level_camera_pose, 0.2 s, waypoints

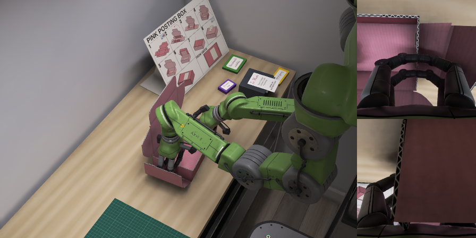R 48 1258 1111, -60 74 30, -44 2 -90, 14, tips 18 -14 127, 18 15 126, -18 12 126, -18 -14 127. L -28 1228 903, 1 100 0, -42 0 -91, 0, tips 18 7 129, 18 -3 128, -18 -5 129, -18 5 128. Base. Camera 1287, 0 74 67, 100 0 0
R512814528440574530456502410014t500500500i500500500m500500500r500500500 L493807476501600500458500409000t500500500i500500500m500500500r500500500 B500500500

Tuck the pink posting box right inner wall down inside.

R512816528441574531456502410000t500503499i500493498m500496498r500508496 L493809475501600499458500409000t500484487i500524481m500524481r500477483
